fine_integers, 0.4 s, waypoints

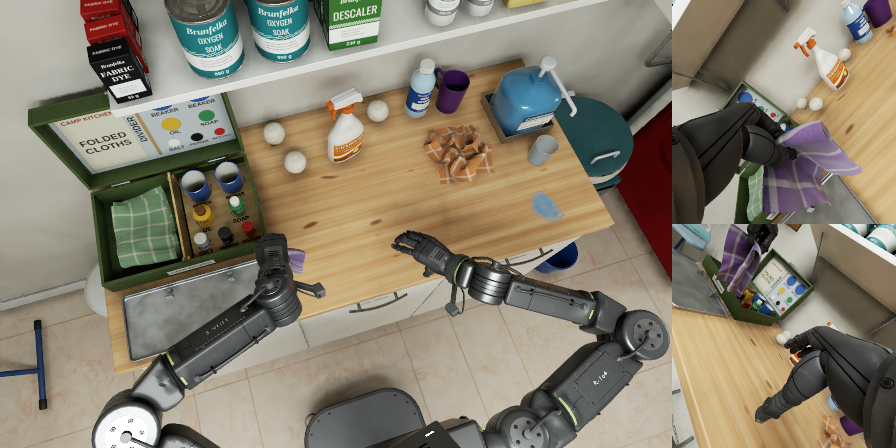R 463 -177 1073, 30 20 -93, 78 51 36, 81, tips 13 -11 103, 18 89 104, 4 89 105, -11 90 102, -24 88 86. L 545 106 1143, 26 5 -96, -95 16 -25, 0, tips 13 -31 105, 18 -43 106, 4 -43 106, -11 -38 103, -23 -40 92. Base. Camera 221 87 2077, 35 -12 -93, -30 -95 1
46304,-17671,107339,13985,25748,4816,8060,1264,-1064,10308,1750,8907,10423,364,8947,10536,-1060,9011,10211,-2350,8787,8573,54478,10566,114288,-18849,22106,-1947,0,1289,-3130,10515,1777,-4331,10586,425,-4319,10624,-1077,-3815,10263,-2284,-4001,9198,0,0,0

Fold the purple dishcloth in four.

46317,-17580,107352,13976,25742,4777,8060,1266,-1062,10308,1754,8908,10441,356,8910,10524,-1055,9027,10206,-2346,8738,8618,54488,10670,114282,-18863,22114,-1977,0,1581,-5830,9245,1609,-2754,9891,421,-3392,10116,-1061,-3761,10236,-2277,-3999,9199,-3539,-7138,31
